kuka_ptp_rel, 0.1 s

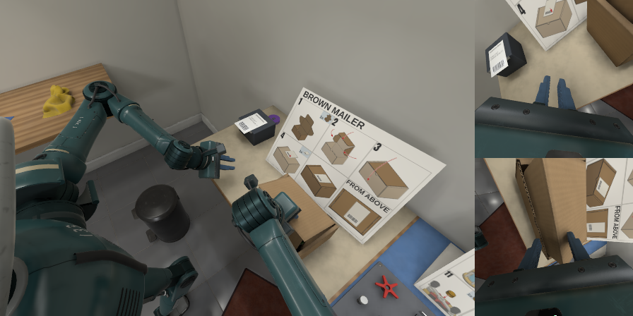R joints 89 29 -81 113 -115 95 -10, 478 -71 971, 47 -1 -89, 89 1 47, 51. L joints 98 57 -109 131 -141 68 41, 484 201 921, 71 -2 -70, -52 -69 -50, 16. Torso joints 338. Base. Camera 279 -202 1502, 32 55 -77, 83 -55 -5

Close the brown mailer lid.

R: PTP_REL {A1 -0.96, A2 0.24, A3 -0.61, A4 0.60, A5 -0.77, A6 -0.59, A7 0.51}
R: GRIP(51.0)
L: PTP_REL {A1 0.68, A2 1.54, A3 -0.85, A4 -1.98, A5 0.96, A6 -2.87, A7 -6.45}
